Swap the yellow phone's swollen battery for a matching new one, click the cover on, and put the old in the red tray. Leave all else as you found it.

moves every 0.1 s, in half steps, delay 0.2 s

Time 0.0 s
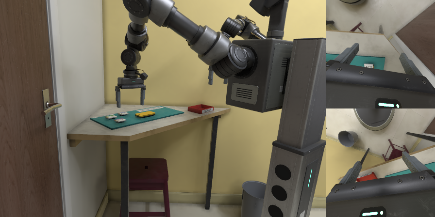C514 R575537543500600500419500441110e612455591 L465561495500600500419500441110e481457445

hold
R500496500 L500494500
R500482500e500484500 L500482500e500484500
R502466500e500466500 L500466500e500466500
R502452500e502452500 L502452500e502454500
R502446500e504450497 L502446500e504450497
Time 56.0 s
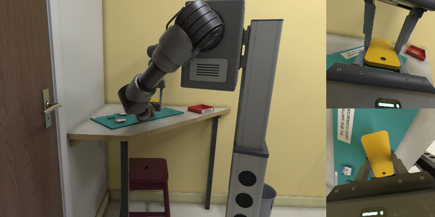C514 R490571580500600500598500482057e530477617 L491574583518500598598500482058e473545458

R500500498
R500504498 L500504498500500500518
hold
hold
hold
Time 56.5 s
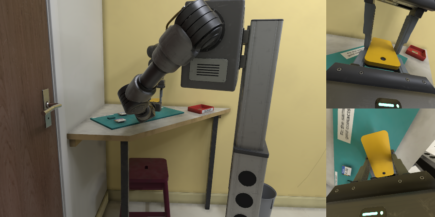C514 R490571580500600500598500482057e530478617 L490574583518500598598500482058e473545458

hold
hold
L498500484
L493500465
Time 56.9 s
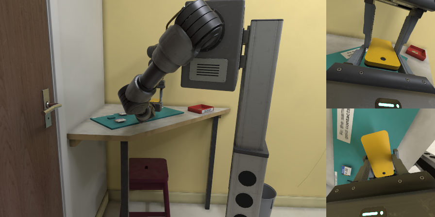C514 R490571580500600500598500482057e530478617 L490574583518500598598500482076e473545458

L487500439
L484500419
L484498407
R498498498 L483494401e447494415
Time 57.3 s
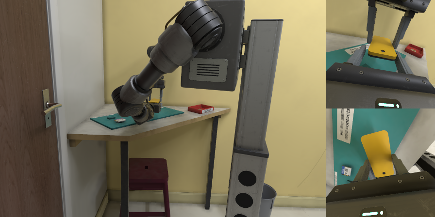C514 R490571580500600500598500482057e530478617 L489575575517500598598500483076e468546452

R493502495500506500500 L484484403e449486416
R484504488500514500500 L484476407e452482418
R475510481500522500500 L485470411e456480420
R466514475500530500500 L486470417e463480425
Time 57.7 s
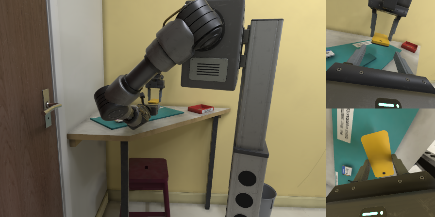C514 R489572579500600500598500480057e530478617 L485573555517500599599500483076e457545435

R462518473502534500500 L488476435e473482441
R464524475502536500500 L494484456
R469530478500536500500 L497490480
R473534480500538500500
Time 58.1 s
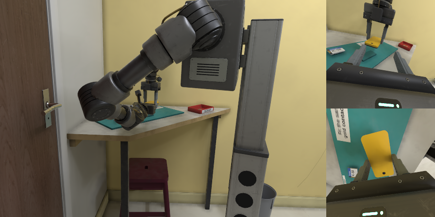C514 R482575574500600501591500459057e522480613 L483567540517500598598500483076e449541420

R477538483500538500500
R482540487500534500500
R486534490500526502500e482520487
R493528493500516502500
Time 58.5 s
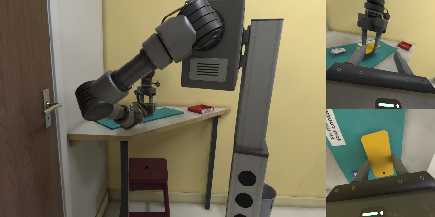C514 R476582570501600500577500437057e514485609 L482567538518500598598500482076e448540417

R498524498500508500500
R500524500500504500521 L500500500
R500514500
hold
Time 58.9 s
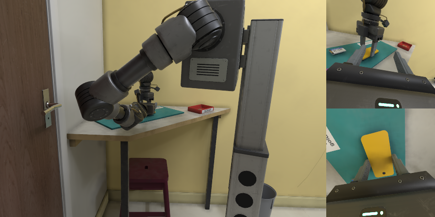C514 R475589569501600500570500429057e512489607 L482567538518500598598500482076e448540417

hold
hold
hold
R500482500
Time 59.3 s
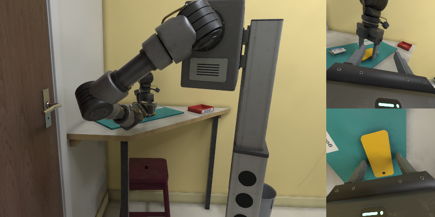C514 R475590569500600501570500428078e511491607 L482567538518500598598500482076e448540417

R502460500500500500512
R508432501
R519414503
R531406506e526424514
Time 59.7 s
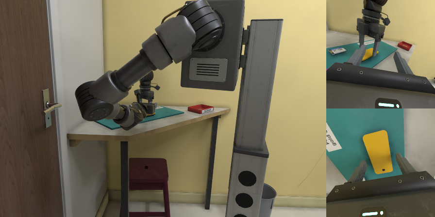C514 R475585569500600500570500428079e512488607 L482567538518500598598500482076e448540417

R540414508e533418515
R535432507
R525454504
R512478502
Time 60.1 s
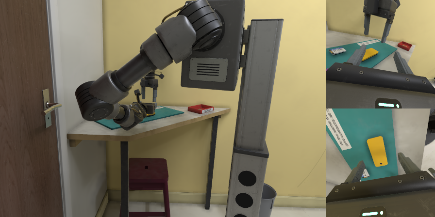C514 R481567571500600501570501428090e518475611 L482567538518500598598500482076e448540417

R502492502
hold
hold
hold
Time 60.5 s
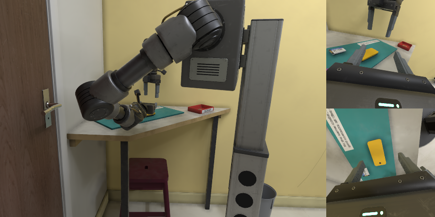C514 R484562571500600501570500428090e521470612 L482567538518500598598500482076e448540417

hold
hold
hold
hold
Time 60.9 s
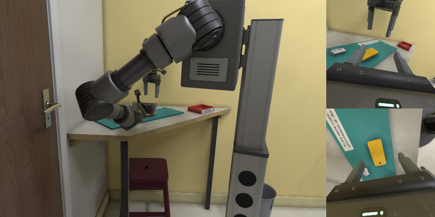C514 R484562571500600501570500428090e521470612 L482567538518500598598500482076e448540417

hold
hold
hold
hold
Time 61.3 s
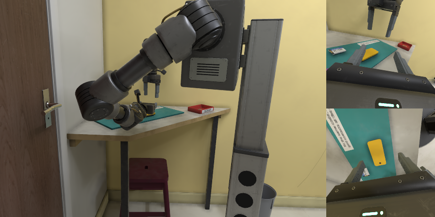C514 R484562571500600501570500428090e521470612 L482567538518500598598500482076e448540417

done
